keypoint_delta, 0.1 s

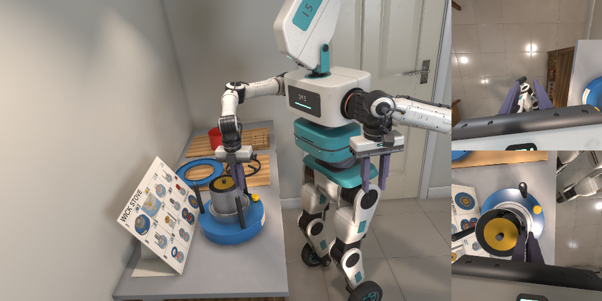R -60 643 944, 0 100 0, 95 0 -32, 8. L 344 572 736, 0 100 0, -100 0 -3, 37. Base. Camera 829, -8 45 89, 98 18 0

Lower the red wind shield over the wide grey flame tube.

R500499500491501503509501497 B500500500
